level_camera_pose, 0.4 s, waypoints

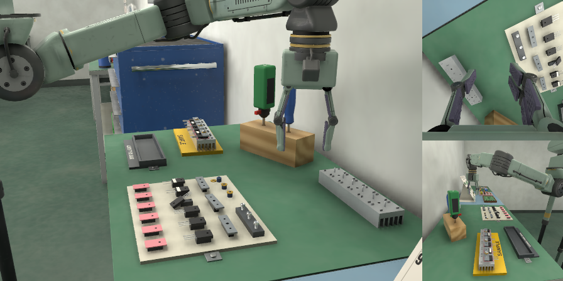R 154 217 686, -1 100 0, -98 -1 18, 62. Base. Camera 1130, 0 30 95, 100 1 0
R538554422499600500402499518062 B500500500

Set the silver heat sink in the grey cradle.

R569566440500600500403500476062
